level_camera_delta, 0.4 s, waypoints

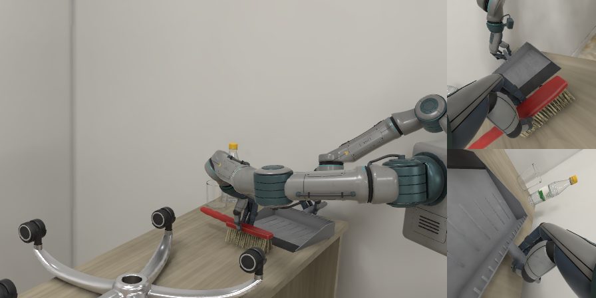R 325 659 1962, 26 93 25, -74 3 67, 17, tips 16 29 122, 21 61 122, 4 61 123, -13 61 119, -28 58 108. L 102 644 1747, 0 100 -1, -71 -1 -71, 31, tips 16 -19 122, 21 -65 123, 4 -64 122, -12 -64 119, -28 -62 108. Camera 706, 1 23 97, 100 -5 0

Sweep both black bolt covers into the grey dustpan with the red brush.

R500500500500500500485t501518494i500493498m500493497r500498499l500500500 L505504504501501501485t501478494i500512497m500509497r500502499l500500500
